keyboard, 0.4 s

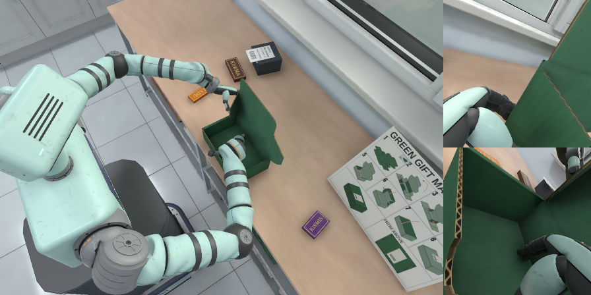R 27 1008 526, 2 100 2, 32 -2 95, 81, tips 13 -10 103, 18 89 104, 3 89 105. L 28 884 632, 34 41 -84, -84 -26 -47, 43, tips 11 -9 104, 18 -65 105, 4 -64 105. Base. Camera 1021, -3 88 47, 100 4 0

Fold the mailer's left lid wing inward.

L> d8 r2 s8 x4 thumb 0 3 0 index 0 7 0 middle 0 -2 0
